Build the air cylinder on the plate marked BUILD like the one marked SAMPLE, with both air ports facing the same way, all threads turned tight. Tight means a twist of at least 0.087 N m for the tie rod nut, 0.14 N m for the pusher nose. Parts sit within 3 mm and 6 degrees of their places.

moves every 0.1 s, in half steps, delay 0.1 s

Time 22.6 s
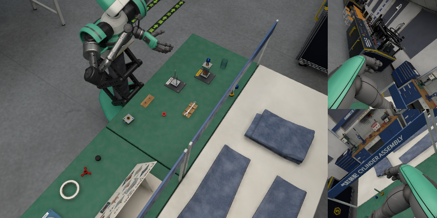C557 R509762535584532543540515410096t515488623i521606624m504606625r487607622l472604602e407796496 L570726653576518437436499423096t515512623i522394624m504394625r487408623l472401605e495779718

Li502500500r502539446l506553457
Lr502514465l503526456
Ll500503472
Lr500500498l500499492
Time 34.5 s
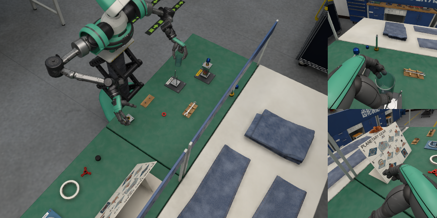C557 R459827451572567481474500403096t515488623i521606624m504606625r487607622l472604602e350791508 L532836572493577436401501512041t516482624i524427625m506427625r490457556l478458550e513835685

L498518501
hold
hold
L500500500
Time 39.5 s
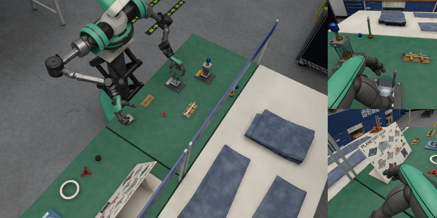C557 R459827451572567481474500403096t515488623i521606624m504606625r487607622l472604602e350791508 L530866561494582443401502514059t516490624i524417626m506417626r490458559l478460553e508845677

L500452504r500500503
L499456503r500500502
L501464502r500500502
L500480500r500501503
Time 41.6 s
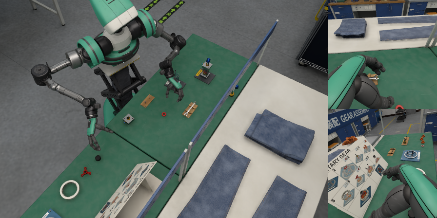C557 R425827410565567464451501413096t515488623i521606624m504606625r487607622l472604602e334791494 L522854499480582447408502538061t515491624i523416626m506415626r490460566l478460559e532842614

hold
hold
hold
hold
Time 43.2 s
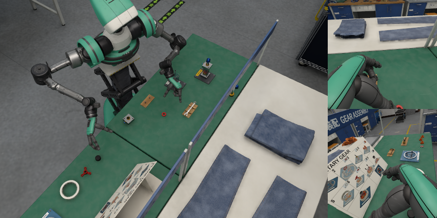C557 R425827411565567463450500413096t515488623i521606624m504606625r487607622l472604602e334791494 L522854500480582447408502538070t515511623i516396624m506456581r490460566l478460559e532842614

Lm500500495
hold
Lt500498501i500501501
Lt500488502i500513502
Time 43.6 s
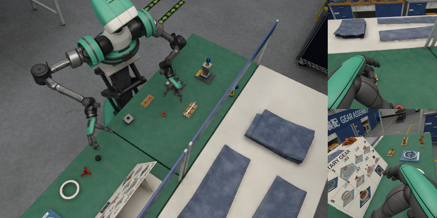C557 R425827411565567463450500413096t515488623i521606624m504606625r487607622l472604602e334791494 L522854500480582447408502538072t515512623i516395624m506456574r490460566l478460559e532842614

Lt500484501i499518497
Lt500486499
Lt500491494i500510489
Lt500491487i501510485
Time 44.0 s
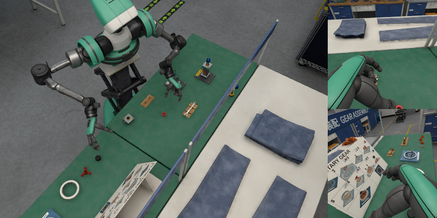C557 R425827411565567463450500413096t515488623i521606624m504606625r487607622l472604602e334791494 L522854500480582447408502538048t515497624i515412622m506456574r490460566l478460559e532842614

Lt500490484i501510488
Lt501490487i501503493
Li500502499
Lt499500501i500502500
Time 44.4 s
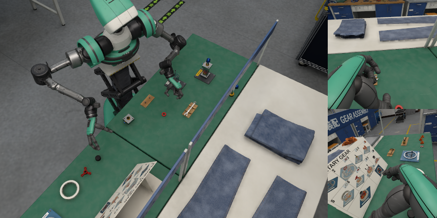C557 R425827411565567463450500413096t515488623i521606624m504606625r487607622l472604602e334791494 L522854500480582447408502538029t516484607i516423608m506456574r490460566l478460559e532842614

Lt500498500i501505499m500500498r500500499l501500499
L496510500500496500500t500499500i500501500m500501500r499500500l501500501
L487526497502492499500m500500501
L481546494503488501500m500500501r500500501
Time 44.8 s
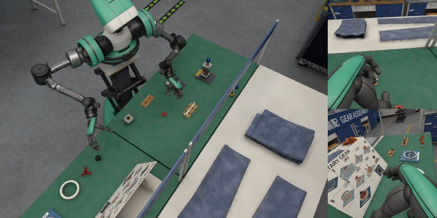C557 R425827411565567463450500413096t515488623i521606624m504606625r487607622l472604602e334791494 L521855500481582446407502536025t516482607i517426607m506457574r490460566l479461559e531844613

L475560490503484501500i500499500
L470570490503478501500
L466576490504476500500e460536471
L468574489504478500500e463532472
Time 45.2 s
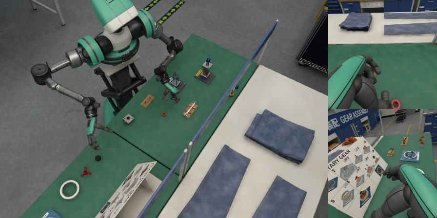C557 R425827411564567463450500413096t515488623i521606624m504606625r487607622l472604602e334791494 L516869498488583446403501523026t516481607i516425608m506456574r490460566l479461560e523851608

L470568490503480501500e462528474
L477554494503484501500
L482540496503488501500
L489526496501492502500
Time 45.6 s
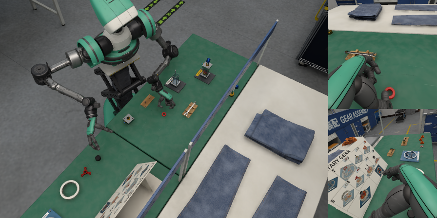C557 R425826411565567463450500413096t515488623i521606624m504606625r487607622l472604602e334791494 L510883496495585447401500510026t516481607i516425608m506456574r490460566l479461560e516856604

hold
hold
hold
hold
L498514496
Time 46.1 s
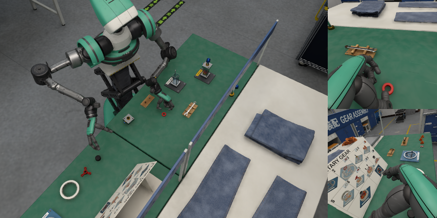C557 R425827411565567463450500413096t515488623i521606624m504606625r487607622l472604602e334791494 L509885496496585447400500508026t516481607i516425608m506456574r490460566l479461560e515857603

L496528493502500499500
L496530493
L497526495
L497524495
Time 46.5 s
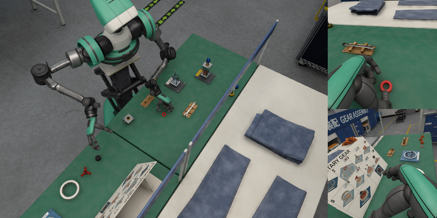C557 R425827411565567463450500413096t515488623i521606624m504606625r487607622l472604602e334791494 L509890495496585448400500508026t516481607i516425608m506456574r490460566l479461560e513858603

L497520495
L500520496e500500496
L500518496
L501512497
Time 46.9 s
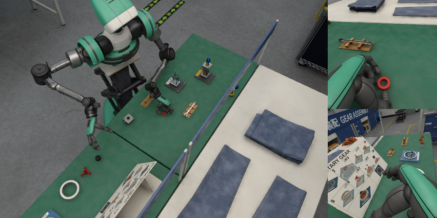C557 R425827411565567463450500413096t515488623i521606624m504606625r487607622l472604602e334791494 L508895493496585448400500508026t516481607i516425608m506456574r490460566l479461560e513859602

hold
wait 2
Lt500495500i500505501
hold
hold
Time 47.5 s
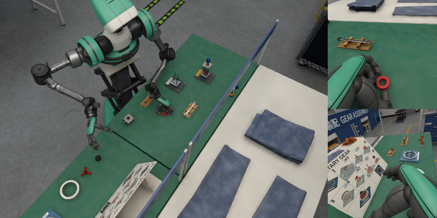C557 R425826411565567463450500413096t515488623i521606624m504606625r487607622l472604602e334791494 L509895493496585447400500508025t517481606i517426607m506456574r490460566l479461560e513859602

Li501505500
Li501505500
L500504500t500499500
Lt500497500i500505500
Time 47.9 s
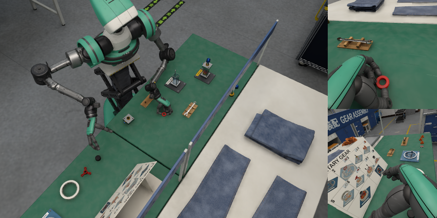C557 R425827411565567463450500413096t515488623i521606624m504606625r487607622l472604602e334791494 L508895493496585447400500508017t517477606i518433607m506456574r490460566l479461560e513859602

Lt499500500i500501500r500500499l500500499
Lt499497499i500503499m500500498r500500498l500500498
Lt500496499m500500497r500500497l500500497
Lt500495499i501505499m500500497r500500497
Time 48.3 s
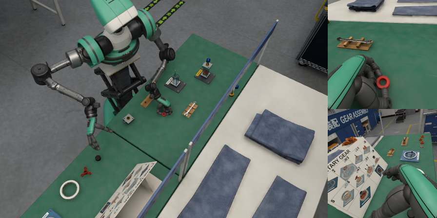C557 R425827411565567463450500413096t515488623i521606624m504606625r487607622l472604602e334791494 L508895493496585447400500508016t517476606i518434607m506456573r490460565l479460559e513859602

Lm500500497r500500497l501500497
Lm500500497r500500497
hold
Lm500500497r500500497l500500498
hold
Li500506498m500500497r500499497l500500498
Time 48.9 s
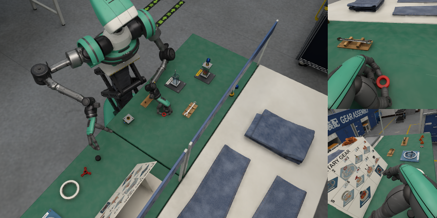C557 R425826411565567463450500413096t515488623i521606624m504606625r487607622l472604602e334791494 L508895493496585447400500508015t518475607i518434608m506456568r490460560l479460554e512859602

hold
Lm500500497r500499498l500499498
hold
hold
L501490502m500499499r499499499l500499499
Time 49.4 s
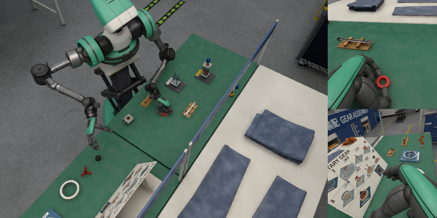C557 R425827411565567463450500413096t515488623i521606624m504606625r487607622l472604602e334791494 L508895493496585447400500508015t518475607i517434608m506456564r491459557l479459552e512859602

L501474502
L505464502t499497498i501505498r499498499
L514464506500498500500t499499499i501503499m500500501r500499501l500500501
L535470516500494500500m500500503r500500502l501501502
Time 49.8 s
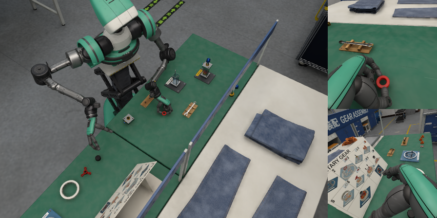C557 R425827411565567463450500413096t515488623i521606624m504606625r487607622l472604602e334791494 L509890493496585448400500508015t518475607i517434608m506455563r490458556l478459551e514858602

L555474524500492500500r500500503e527484522
L573476533500490500500m500500503l501501502e534480532
L586472537500486500500e534478536
L592472541500486500500e533476539
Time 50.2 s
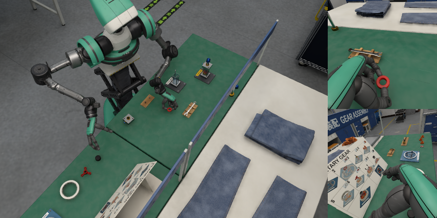C557 R425827411565567463450500413096t515488623i521606624m504606625r487607622l472604602e334791494 L522884499500585447400500501015t517475607i518433608m506456567r490458559l479460554e520854608

L595470541500486500500e531474538
L595472541500484500500m500501501r500501501l500500501e528474537
L595472541499484498500e526472534
L595472541501486497500e525472532
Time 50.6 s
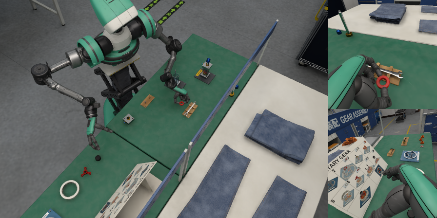C557 R425826411565567463450500413096t515488623i521606624m504606625r487607622l472604602e334791494 L543878508506585447401500489015t517475607i518433608m506456568r490459560l478460554e527848617

L595470541502486499500e524472530
L594470540500484500500e521472528
L592472541500484500500e519472524
L593472542500486500500e518472522
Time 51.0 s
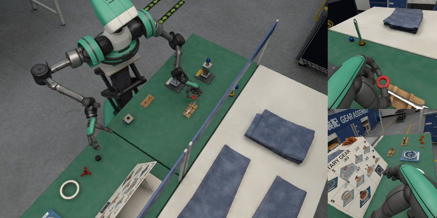C557 R425827411565567463450500413096t515488623i521606624m504606625r487607622l472604602e334791494 L562872516511585448402500480015t517475607i518433608m506457568r490459560l478460555e530843621

L595472541500486500500e517472520
L595470541502486499500
L595470541502486499500
L592470541499484498500
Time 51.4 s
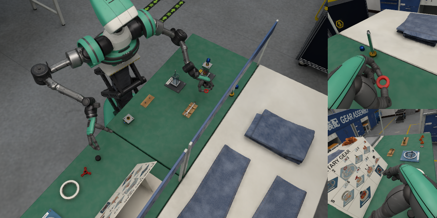C557 R425826411565567463450500413096t515488623i521606624m504606625r487607622l472604602e334791494 L585865527517585450405500468015t517475607i518433608m506457568r490459560l478460555e535836626

L593470542499484498500
L595470541500484500500
L594472540500484500500e516476492
L591472539499486498500
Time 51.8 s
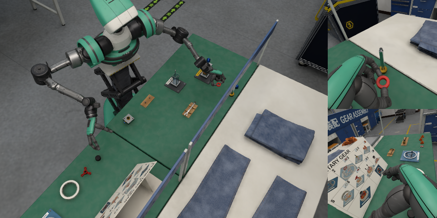C557 R425827411565567463450500413096t515488623i521606624m504606625r487607622l472604602e334791494 L604860535522585452409500459015t517475607i518433608m506457568r490459560l478460555e537833626

L587472539501488497500t500498499i500504498m500499499r500499499l501500499
L573476533502488499500i500505498m500499498
L557484525500490500500t500497499r500499498l500499498
L534504514499494498500t500496498i501506498m500500497r500499497
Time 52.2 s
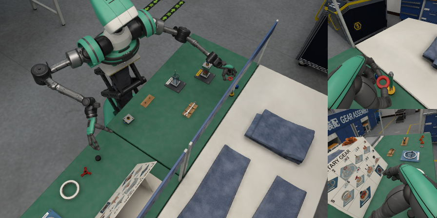C557 R425826411565567463450500413096t515488623i521606624m504606625r487607622l472604602e334791494 L622854543526585455413500450015t517475607i517434608m506456567r490458560l479460554e540829622

L514520506t500497498i501505498l500499498
L504518503t500498498
Lt500499499i501503499m500500501r500500501l501500500
Lm500500502r500501502l501501502
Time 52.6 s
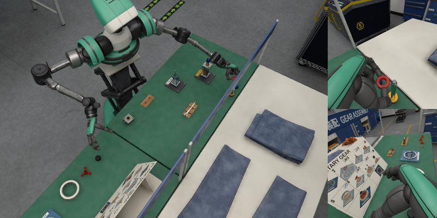C557 R425827411565567463450500413096t515488623i521606624m504606625r487607622l472604602e334791494 L627857545528585455415500448015t517474607i517434608m506456564r490457557l478459552e540829621

Lm500500503
Lr500501502
hold
hold
L499500498
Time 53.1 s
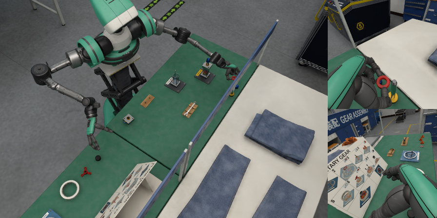C557 R425827411565567463450500413096t515488623i521606624m504606625r487607622l472604602e334791494 L627856545528585455415501448015t517475607i518433608m506456567r490459560l479460554e540829621

hold
hold
hold
L511500486500500504500
L520500474499498507500
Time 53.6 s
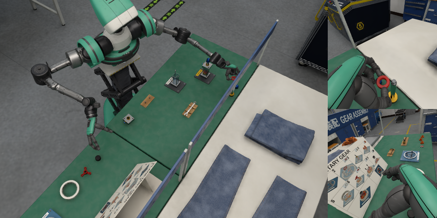C557 R425827411565567463450500413096t515488623i521606624m504606625r487607622l472604602e334791494 L627857545528585455415500448015t517475607i518433608m506456567r490459560l479460554e540829619

L521504471498498505500
L516506478497500504500l500500501
L508510489
L501514497500500500500
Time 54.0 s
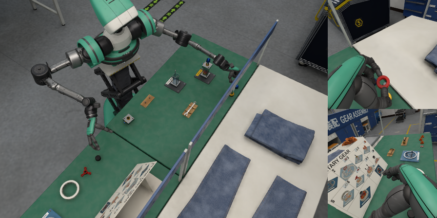C557 R425827411564567463450500413096t515488623i521606624m504606625r487607622l472604602e334791494 L631857539525585454415496448015t517475607i518433608m506456567r490459560l479460554e540829612

L500516500
L500516500
L500518500
L498518501
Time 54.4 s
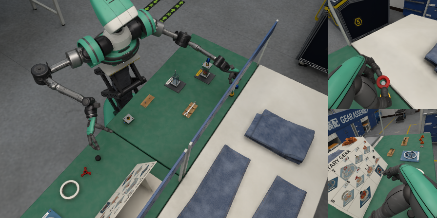C557 R425826411565567463450500413096t515488623i521606624m504606625r487607622l472604602e334791494 L631861539525585454415496448015t517475607i518433608m506456567r490459560l479460555e540830611

L498520501
L501524502
L501536502
L500548500
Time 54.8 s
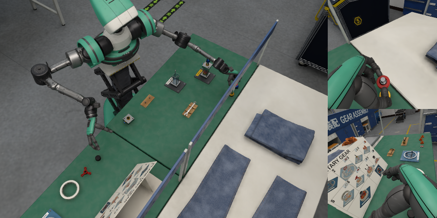C557 R425827411565567463450500413096t515488623i521606624m504606625r487607622l472604602e334791494 L631866539525585454415496448015t517475607i518433608m506456567r490459560l479460555e539832610

L500556500e495508494
L500558500
L501558502
L498560501
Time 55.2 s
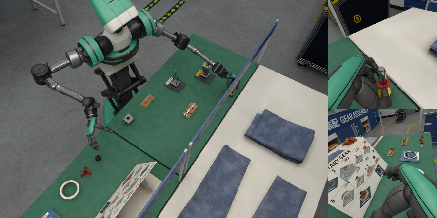C557 R425826411565567463450500413096t515488623i521606624m504606625r487607622l472604602e334791494 L631877539525585454415496448015t517475607i518433608m506456567r490459560l479460555e538833609

L498550501
L500538500
L500528500
L500522500
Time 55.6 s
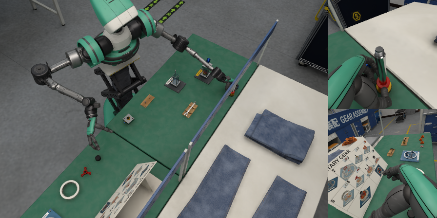C557 R425827411564567463450500413096t515488623i521606624m504606625r487607622l472604602e334791494 L631888539524585454415496448015t517475607i518433608m506456567r490459560l479460555e536836606

hold
L500502500
hold
hold
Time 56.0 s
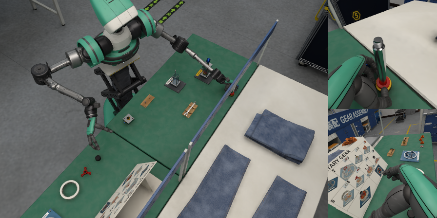C557 R425827411565567463450500413096t515488623i521606624m504606625r487607622l472604602e334791494 L631891539525585454415496448015t517475607i518434608m506456567r490459560l479460555e535837605

Lt500499500i500502500
Lt500499500i500501500
Lt500501500i500499500
Lt500502500i500498500
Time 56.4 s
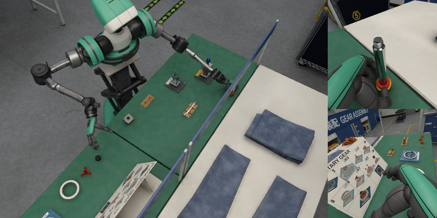C557 R425827411565567463450500413096t515488623i521606624m504606625r487607622l472604602e334791494 L631891539525585454415496448015t518475607i518433608m506456567r490459560l479460555e535837605

Lt500503500i500497500
Lt500504500i500497500
Lt498507500i498491500m500500503r500500502l500500502
Lt499504499i498490500m500501505r500501503l500501503
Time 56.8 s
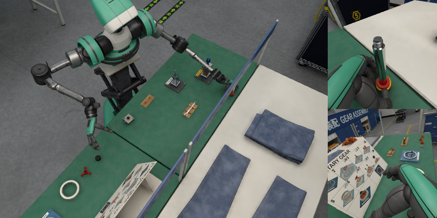C557 R425827411565567463450500413096t515488623i521606624m504606625r487607622l472604602e334791494 L631891539525585454415496448022t517480607i518429607m506456568r490459561l478460555e535837605

Lm500501505r500502503
Li500499500m500500504r500501503l501501503
Li500502500m500500502
Lr500500502
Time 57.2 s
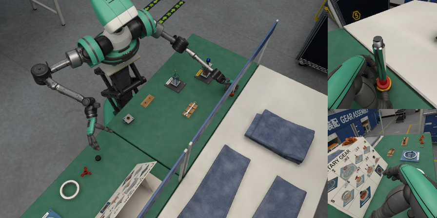C557 R425827411565567463450500413096t515488623i521606624m504606625r487607622l472604602e334791494 L631891539525585454415496447028t517482606i516423608m506456573r490460564l479461559e535837605

L500488500
L500472500r500500501
L500454500
L500440500
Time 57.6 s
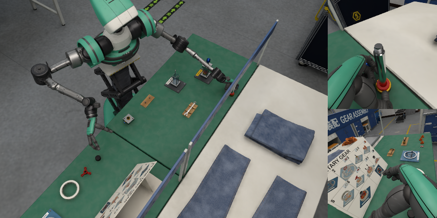C557 R425827411565567463450500413096t515488623i521606624m504606625r487607622l472604602e334791494 L631887539525585454415496447027t517482606i516424608m506457574r490460566l479461559e536836606

L500430500508506503500
L502428499519514506500
L501432497524520508500
L501442497527522509500e520460486
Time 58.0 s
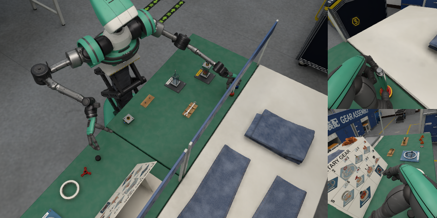C557 R425827411565567463450500413096t515488623i521606624m504606625r487607622l472604602e334791494 L631871539518591462411499455027t517482606i516424608m506457574r490460566l479461559e539830607

L501450497529522508500
L503450496529522508500
L500450496529524508500
L500452496529524508500
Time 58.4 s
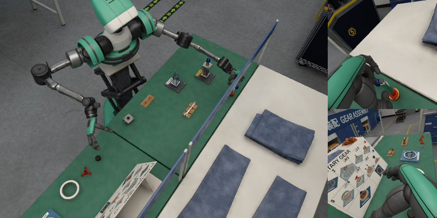C557 R425826411564567463450500413096t515488623i521606624m504606625r487607622l472604602e334791494 L631860539507598480404501471027t517482606i516424608m506457574r490460566l479461559e542822602

L501458497526520507500
L501462497521516505500
L501470497518514504500
L500478500513510503500
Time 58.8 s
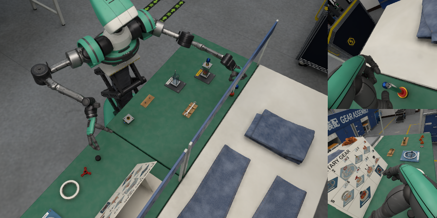C557 R425827411564567463450500413096t515488623i521606624m504606625r487607622l472604602e334791494 L631853539501600495401500483027t517482606i516424608m506457574r490460566l479461559e543816596

L499488498507506501500
L500496500
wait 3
Lt500501504i500497506m500500505
Lt502508512i501488514m499495522
